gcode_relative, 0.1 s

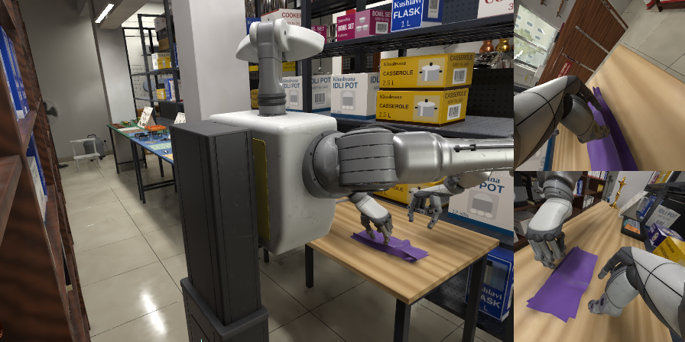R 619 -48 91, -28 2 -96, 5 100 0, 32, tips 13 18 134, 16 84 136, 7 47 80, -11 44 72. L 485 15 46, 31 -1 -95, -3 100 -2, 21, tips 14 -25 134, 17 -76 136, 7 -47 80, -11 -44 71. Base. Camera -377 -611 597, 51 81 -28, 84 -54 -6

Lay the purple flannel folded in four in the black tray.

T1 G91 G1 X0.0 Y0.0 Z0.0 A0.0 B0.0 C0.0 S31.7
T2 G91 G1 X1.7 Y0.1 Z-5.8 A0.0 B0.0 C0.0 S20.3
